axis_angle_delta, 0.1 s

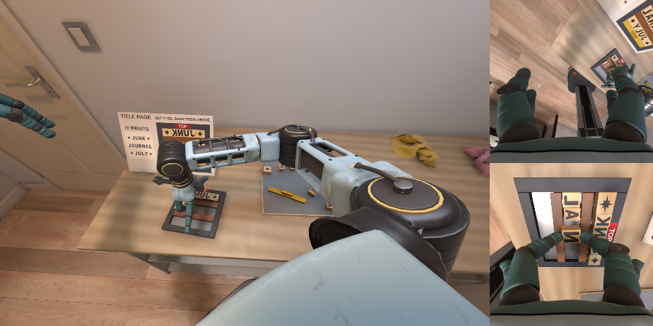R 438 -70 66, 0 0 -100, 71 -71 0, 22, tips 19 -19 131, 19 19 132, -19 94 114, -19 -94 114. L 564 170 381, 0 0 -100, 0 -100 0, 112, tips 19 66 131, 19 -66 131, -19 -66 131, -19 66 131. Base. Head -36 50. Camera 117 -45 601, 52 -38 -77, -59 -81 0

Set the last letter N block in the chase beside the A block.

right position: 0.0 -0.1 -0.6; gripper: 0.7; thumb: 0.0 0.5 -0.2; index: 0.0 -0.9 -0.3; middle: 0.0 0.0 0.0; ring: 0.0 0.0 0.0
left position: 0.0 0.0 0.0; rotation: 0.05 -1.00 0.02 0.1
base: 0.0 0.0 0.0
